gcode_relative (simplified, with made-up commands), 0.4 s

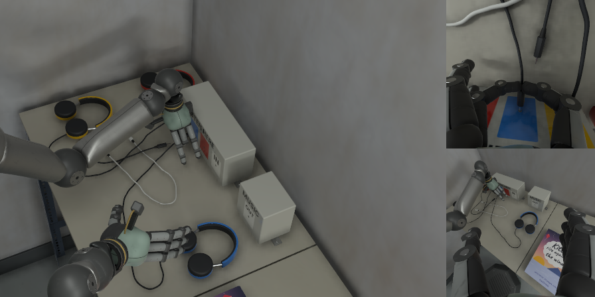R 467 18 1259, 44 72 -54, 84 -54 -2, 126, tips 0 -75 145, 23 74 147, 0 74 147, -23 74 147. L 574 571 883, 14 -3 -99, -32 94 -8, 0, tips 0 11 129, 23 -77 145, 0 -6 131, -23 -78 145. Base. Camera 458 -733 2374, 12 64 -76, 99 -11 6

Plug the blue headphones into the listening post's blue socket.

T2 G91 G1 X1.1 Y0.8 Z12.7
T2 M100 (thumb) 0.0 -3.4 -2.7
T2 M100 (middle) 0.0 5.0 -4.8
